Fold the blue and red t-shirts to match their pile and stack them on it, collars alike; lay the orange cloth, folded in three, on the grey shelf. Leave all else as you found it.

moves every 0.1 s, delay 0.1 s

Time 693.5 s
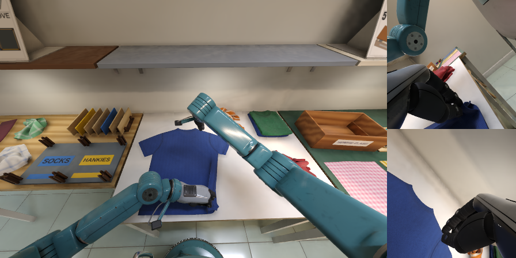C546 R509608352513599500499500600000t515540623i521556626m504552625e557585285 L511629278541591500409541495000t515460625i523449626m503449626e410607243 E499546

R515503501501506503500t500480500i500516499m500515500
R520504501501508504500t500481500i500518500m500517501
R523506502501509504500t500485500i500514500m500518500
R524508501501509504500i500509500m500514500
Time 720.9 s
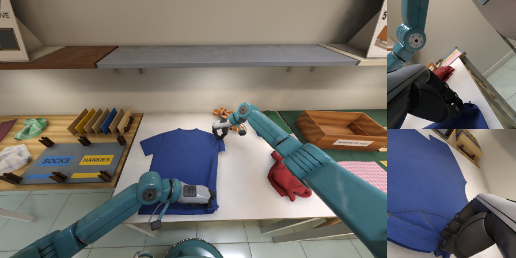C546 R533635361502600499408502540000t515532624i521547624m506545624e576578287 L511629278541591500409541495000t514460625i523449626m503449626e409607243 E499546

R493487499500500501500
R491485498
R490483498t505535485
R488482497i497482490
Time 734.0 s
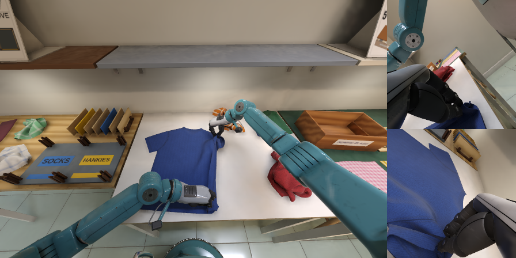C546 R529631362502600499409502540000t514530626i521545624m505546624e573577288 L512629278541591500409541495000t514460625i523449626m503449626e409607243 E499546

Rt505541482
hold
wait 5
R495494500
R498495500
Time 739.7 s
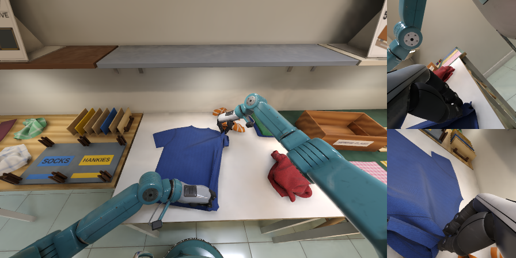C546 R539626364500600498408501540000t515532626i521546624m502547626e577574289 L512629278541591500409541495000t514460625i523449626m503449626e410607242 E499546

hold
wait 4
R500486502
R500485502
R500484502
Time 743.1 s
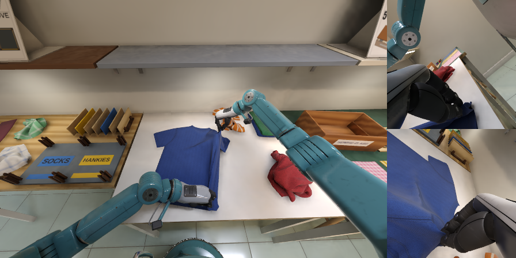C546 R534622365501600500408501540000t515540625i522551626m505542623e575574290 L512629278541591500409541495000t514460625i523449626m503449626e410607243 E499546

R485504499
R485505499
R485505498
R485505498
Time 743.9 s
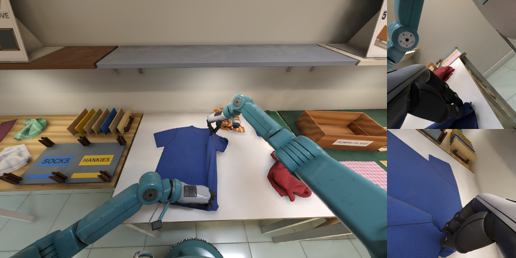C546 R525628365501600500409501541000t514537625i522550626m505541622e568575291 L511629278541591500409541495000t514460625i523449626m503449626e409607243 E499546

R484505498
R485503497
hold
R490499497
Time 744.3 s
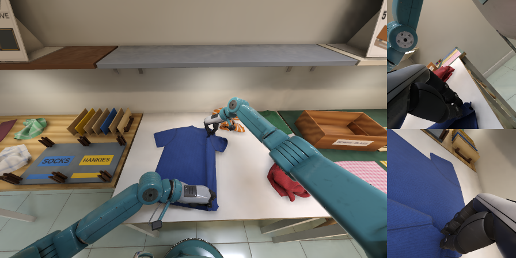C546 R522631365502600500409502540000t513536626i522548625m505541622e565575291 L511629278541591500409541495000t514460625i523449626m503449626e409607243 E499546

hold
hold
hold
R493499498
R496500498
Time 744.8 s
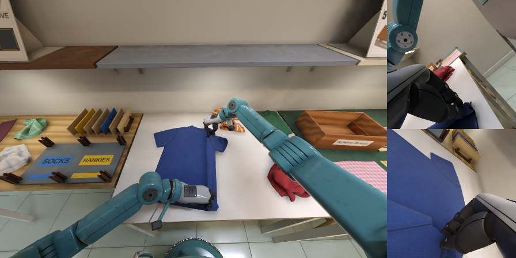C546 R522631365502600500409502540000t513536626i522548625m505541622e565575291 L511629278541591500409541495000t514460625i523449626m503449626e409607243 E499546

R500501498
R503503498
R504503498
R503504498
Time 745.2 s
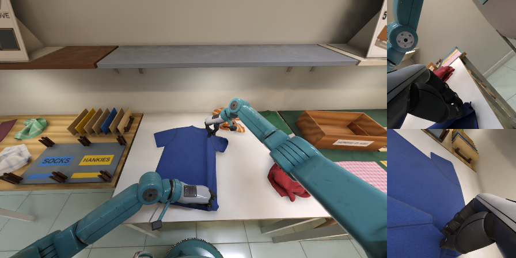C546 R524632366501600500408501540000t513537625i522549625m505541622e567575291 L512629278541591500409541495000t514460625i523449626m503449626e410607243 E499546

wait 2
R499502498
hold
R499506498t505535484
Rt504524490i498488494m499503499
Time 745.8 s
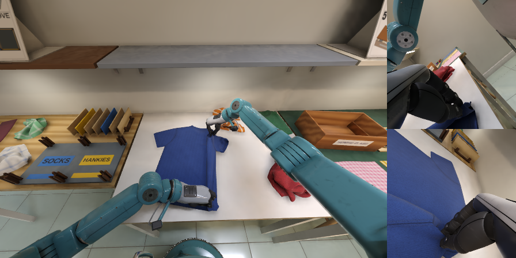C546 R525632366501600500408500540000t514537625i522549625m505541623e567575291 L512629278541591500409541495000t514460625i523449626m503449626e410607243 E499546

Rt502504497i499506500m500518504
Rt501488499i500518500m500524504
Rt501483500i496520500m499526504
Rt501484500i498518499m499515500
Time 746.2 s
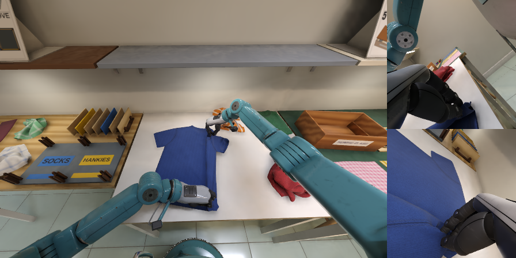C546 R525632366500600501408500540009t515534624i523558625m505559626e566575291 L512629278541591500409541495000t514460625i523449626m503449626e410607243 E499546

Rt500493500i499508500
Rm500502499
hold
Ri500499500
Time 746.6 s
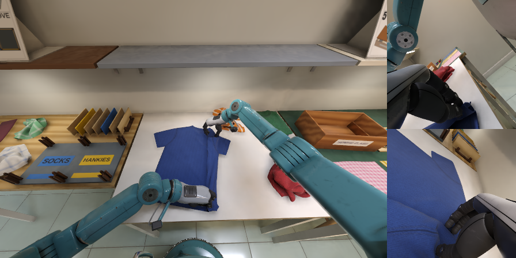C546 R525633365500600500408500540032t515523624i521571625m504570625e566575291 L512629278541591500409541495000t514460625i523449626m503449626e410607243 E499546

hold
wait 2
R500497500
R500494500
R501491499
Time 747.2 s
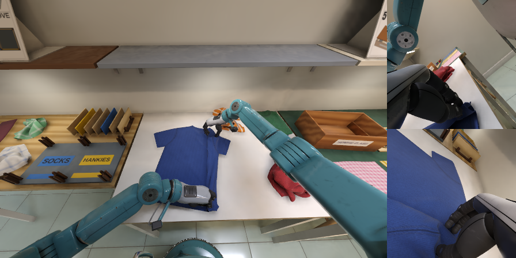C546 R525632365501600500408501540032t515523624i521570625m504570625e567575291 L512629278541591500409541495000t514460625i523449626m503449626e410607243 E499546

R502489499e510497500
R504488499500501500500
R506489499500503500500
R507491497500507500500
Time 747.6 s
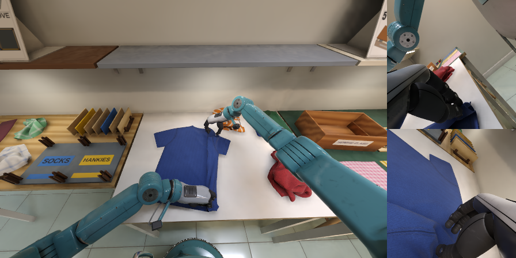C546 R527627365501600500409501542032t515523624i521570625m504570625e572575290 L512629278541591500409541495000t514460625i523449626m503449626e410607243 E499546

R509493497500511500500
R511495497500513501500
R511496498500514501500
R510497498500514500500
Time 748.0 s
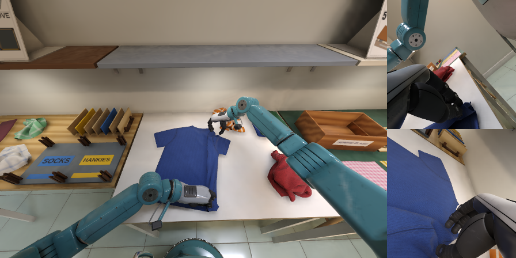C546 R531625363500600500419500558032t515523624i521570625m504570625e579578286 L512629278541591500409541495000t514460625i523449626m503449626e410607243 E499546

R510497498500514500500
R510499498500515500500
R510500499500515500500
R510501499500514500500
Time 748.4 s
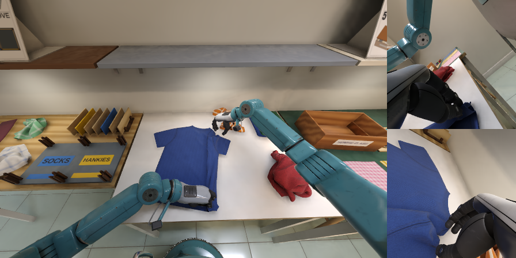C546 R535624363500600500433500574032t515523624i521570625m504570625e585581282 L512629278541591500409541495000t514460625i523449626m503449626e410607243 E499546

R510502500500514500500
R509504500500515500500
R509505500500515500500
R509506500500514500500
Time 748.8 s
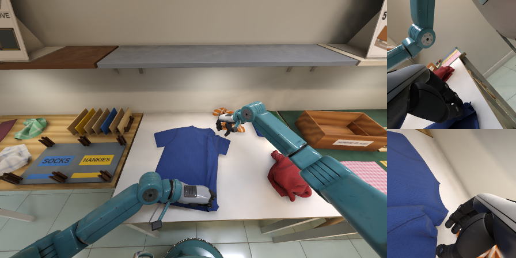C546 R540626363500600500451500587032t515523624i521570625m504570625e587583279 L512629278541591500409541495000t514460625i523449626m503449626e410607243 E499546

R508507500500514500500
R506507500500511500500
R504505500500507500500
R502502500500504499500
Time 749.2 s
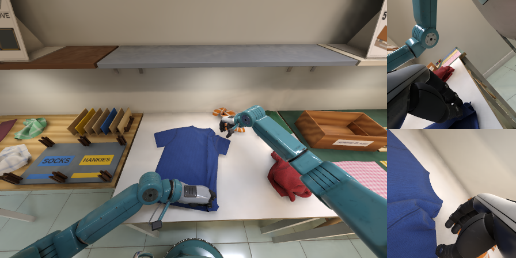C546 R543628363499600500466500594032t515523624i521570625m504570625e587585278 L512629278541591500409541495000t514460625i523449626m503449626e410607243 E499546

hold
hold
hold
R500500498499499498500
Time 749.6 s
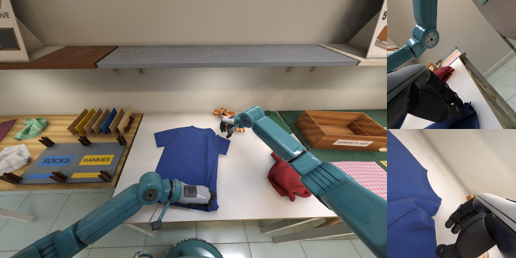C546 R543629363500600500467500594032t515523624i521570625m504570625e587586277 L512629278541591500409541495000t514460625i523449626m503449626e410607243 E499546

R501501497498499495500
R502502496497500493500
R503503495496500492500
R502505495496499492500
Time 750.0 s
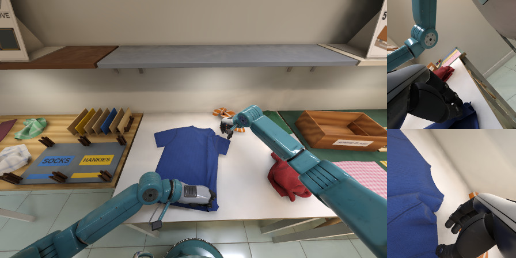C546 R544629361509599496467507594032t515523624i521570625m504570625e586585279 L512629278541591500409541495000t514460625i523449626m503449626e410607243 E499546

R502506495496499492500
R501506497498500494500
R500507498499500497500
R500509499
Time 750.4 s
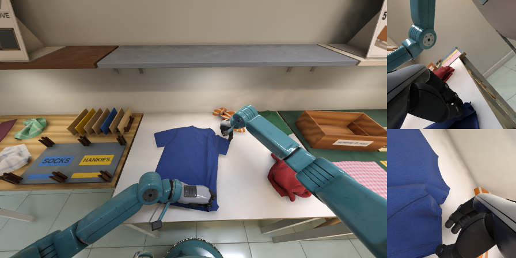C546 R545632359518598492467514593032t515523624i521570625m504570625e584584280 L512629278541591500409541495000t514460625i523449626m503449626e410607243 E499546

R500509500
R500506500
R500504500
hold
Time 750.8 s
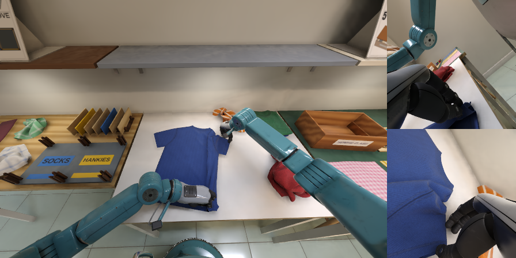C546 R545635359518598492467514593031t515523624i521570625m504570625e584585280 L512629278541591500409541495000t514460625i523449626m503449626e410607243 E499546

R500502499
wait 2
Ri500501501
R499502498
R499502497
R499502497
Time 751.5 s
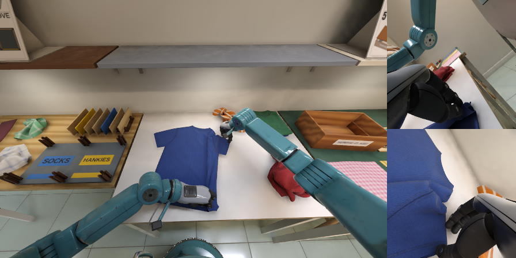C546 R545635359517598492467513594032t515523624i521570626m504570625e584585279 L512629278541591500409541495000t514460625i523449626m503449626e410607243 E499546

R498503496
R498503496
R498503496
R498503496
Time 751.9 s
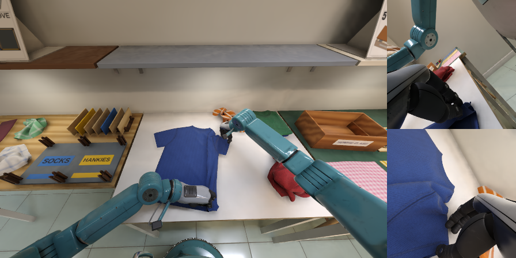C546 R544635358517598493467513594032t515523624i521570626m504570625e584586279 L512629278541591500409541495000t514460625i523449626m503449626e410607243 E499546

R498503496i501500500
R498503496
R498503496
R498503496i501499499
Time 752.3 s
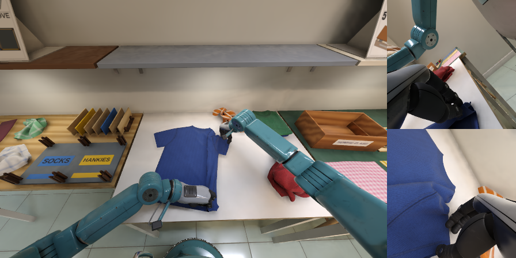C546 R544635357517598493467513594032t515523624i521571626m504570625e584586278 L512629278541591500409541495000t514460625i523449626m503449626e410607243 E499546

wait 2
Ri502497500
hold
Ri502496500 L499499500500500501500
R498501497 L501499500500500504500
R498498497i501495500 L504499500500500508500
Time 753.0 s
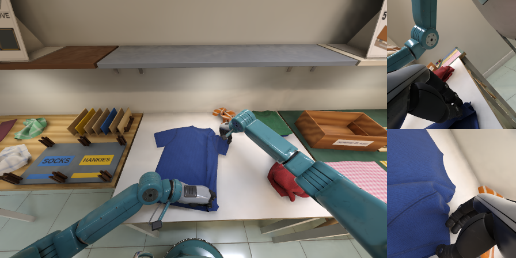C546 R544635357518598493468513594033t515523624i521572625m504570625e584586278 L512629278540592500409540495000t514460625i523449626m503449626e411607243 E499546

R498495498 L508500500500500512500
R498492499i500495499 L511501500500500515500
R500488500500499501500i499501500 L514503500500500516500
R501487500500497502500 L514504500500500516500
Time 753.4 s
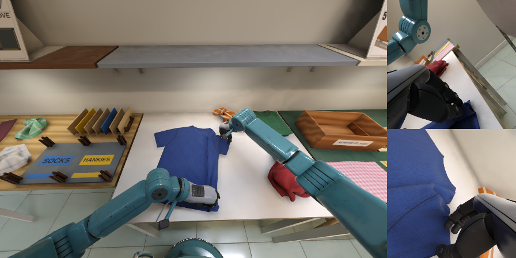C546 R543632357518598492467514593030t515523624i522567625m504570625e585585279 L515630278523597500403523495000t514460625i523449626m503449626e421608250 E499546

R501488501501493505500i499503500 L512505500500500514500
R501490502502489508500 L510506500500500511500
R502492501503488509500i500501500 L508507499500500507500
R502492501503488509500 L507506499500500505500
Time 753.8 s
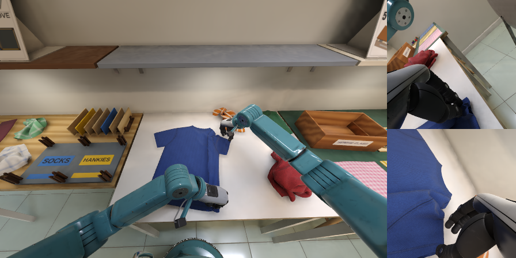C546 R544628357510599496455508589032t515523624i521570625m504570625e590584277 L519633278505600500400505495000t514460625i523449626m503449626e430608255 E499546

R502494501502490508500 L505504499500500504500
R502497502502493506500 L503503500
R501499501
hold
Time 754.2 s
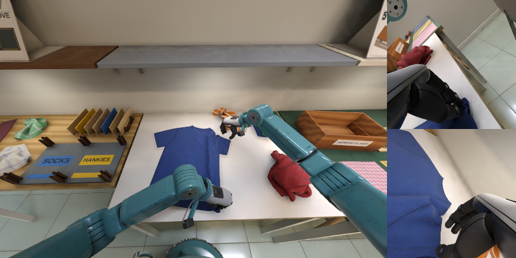C546 R544625358500600500444500583032t515523624i521570625m504570625e592584276 L521634278500600500400500495000t514460625i523449626m503449626e433607256 E499546

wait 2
Lt504472487i496519491m501507495
Lt502493496i498498500m501493499
Lt501518499i499478501m501479500
L500501500t501526500i500473499m501475500
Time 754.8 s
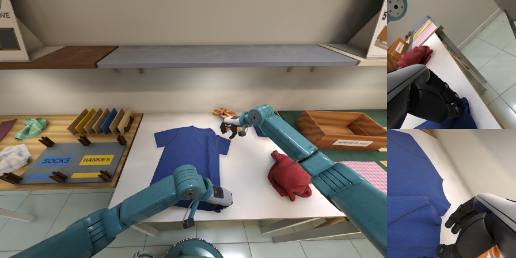C546 R544625358500600500444500583032t515523624i521570625m504570625e592584276 L521634278500600500400500495000t514459624i522447626m504446625e433607256 E499546

Lt501531500i499474498m501480500
Lt500517500i499486498m500487500
Lt500506500
hold
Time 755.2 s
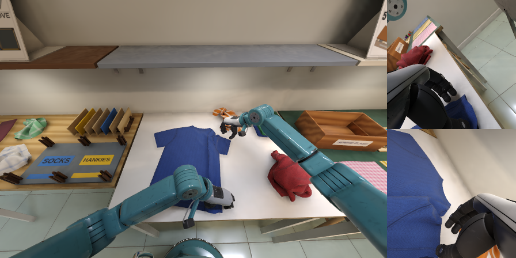C546 R544625358500600500444500583032t515523624i521570625m504570625e592584276 L521635278500600500400500495052t515487624i521420625m504422625e433607256 E499546

hold
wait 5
L500496500
L500490500
L499484501
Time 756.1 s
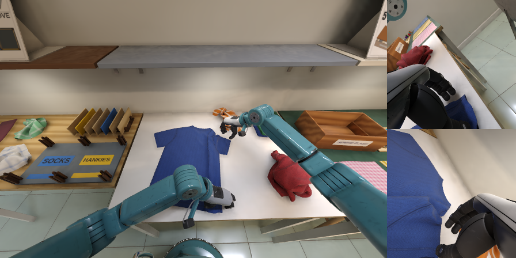C546 R544625358500600500444500583032t515523624i521570625m504570625e592584276 L521633278500600500400500495052t515487624i521419625m504420625e433607257 E499546

L495479503500499499500
L491477506501498497500
L487479509501497496500
L484481511500497495500
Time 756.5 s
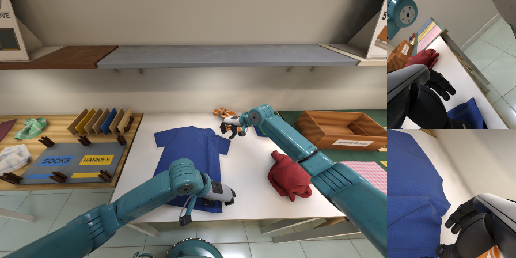C546 R544625358500600500444500583032t515523624i521570625m504570625e592584276 L518625280503600501400503493052t515487625i521419625m504420625e430606259 E499546

L481483512500497494500
L480485513501496494500
L480487513501496494500
L479487512500496495500
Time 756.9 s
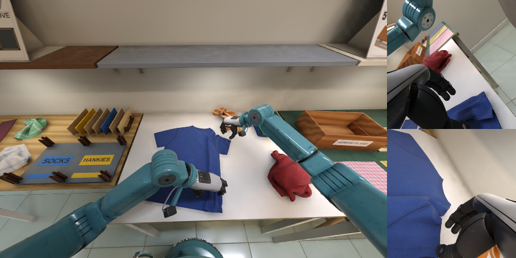C546 R544625358500600500444500583032t515523624i521570625m504570625e592584276 L511617285512599502402512487052t515487625i521419625m504420625e422605258 E499546

L479487511500496495500
L478488510501496495500
L477488510501496496500e481498491
L477488510501495496500
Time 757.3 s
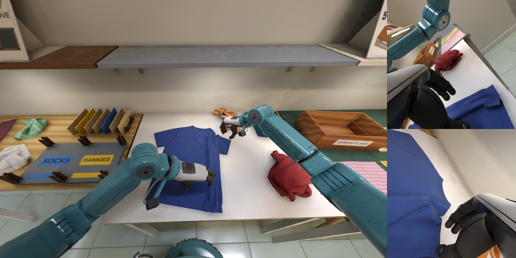C546 R544625358500600500444500583032t515523624i521570625m504570625e592584276 L502612290519598504404520482052t515487625i521419625m504420625e413603255 E499546

L477490509501495496500
L476490508501495496500
L476490508501495497500
L476491508501495497500
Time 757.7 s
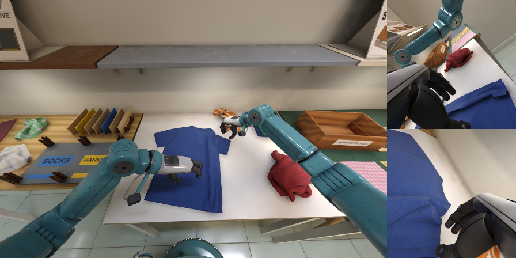C546 R544625358500600500444500583032t515523624i521570625m504570625e592584276 L492607294525597507407526475052t515487625i521419625m504420625e404601251 E499546

L475492508501495497500
L475493507501495497500
L475493507501495497500
L474494507501495498500
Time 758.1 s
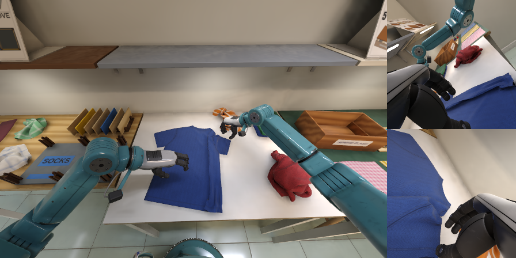C546 R544625358500600500444500583032t515523624i521570625m504570625e592584276 L481603297529595511410531469052t515487625i521419625m504420625e395597246 E499546

L474496506501494498500
L477497505500495498500
L483498504500497499500
L490499503501498499500
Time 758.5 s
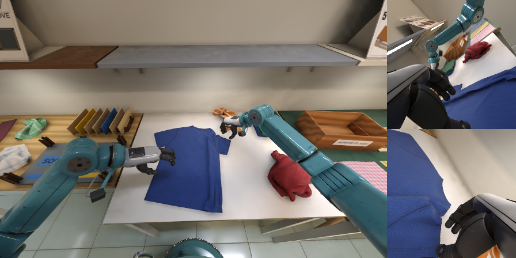C546 R544625358500600500444500583032t515523624i521570625m504570625e592584276 L471601300531594514414534462052t515487625i521419625m504420625e388594240 E499546

L496500501
hold
L500500500
hold
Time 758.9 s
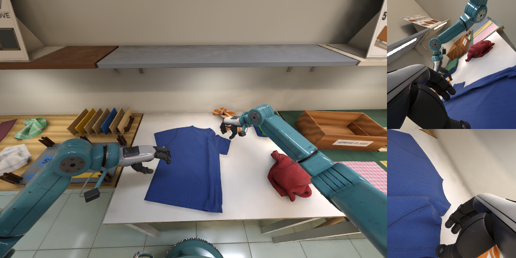C546 R544625358500600500444500583032t515523624i521570625m504570625e592584276 L469601301531594515414534462052t515487625i521419625m504420625e388593239 E499546

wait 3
L499500501
hold
L500500500
hold
R501499499 L500500500499499500500
R504494495 L497498503499497501500
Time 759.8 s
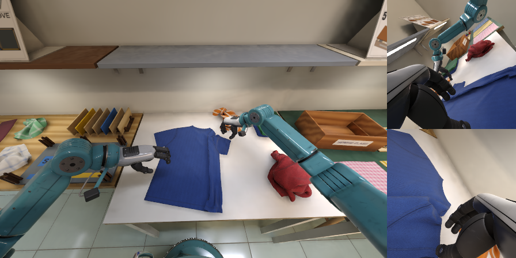C546 R544625358500600500444500583032t515523624i521570625m504570625e592584276 L469601301531594515414534461052t515487625i521419625m504420625e387593239 E499546

R509488491501501501500e516496492 L493495506500495501500e501500501
R515482486502503502500 L490492508500493501500
R518478482503503502500 L488491510499491501500
R519476480503503502500 L486490512499490501500
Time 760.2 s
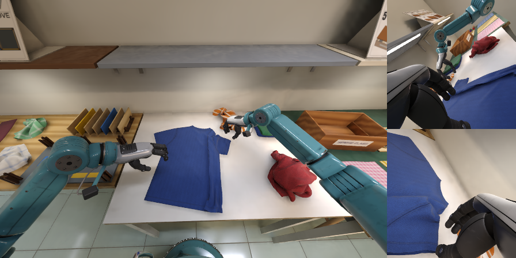C546 R549619353498600503446497584032t515523624i521570625m504570625e601582270 L466599304529594516418533454052t515487625i521419625m504420625e387593240 E499546

R519476480502503501500 L485490512499490501500
R519476481502504501500 L486490511499490502500
R519475481502504502500 L487490512499490502500
R519475480502503502500 L487490512499490501500
